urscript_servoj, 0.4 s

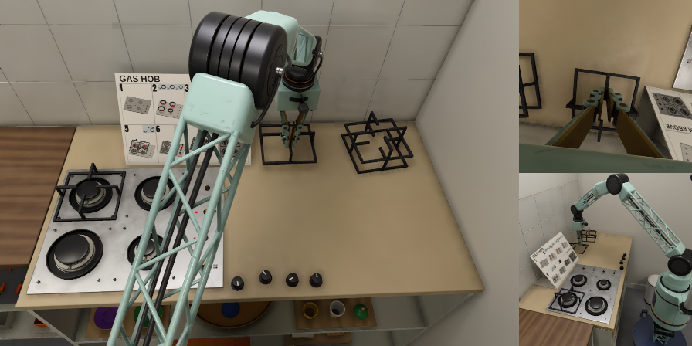R joints 23 48 78 0 55 -25, 877 -354 89, -1 0 -100, -4 100 0, 7. Torso joints 101. Camera 30 -201 1005, 61 -4 -79, -3 -100 3
servoj([0.3942, 0.8344, 1.3544, -0.0052, 0.9622, -0.4318])
rq_move(245)
set_torso([0.101])

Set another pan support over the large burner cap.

servoj([0.4382, 0.7313, 1.4032, -0.0004, 1.0092, -0.4780])
rq_move(255)
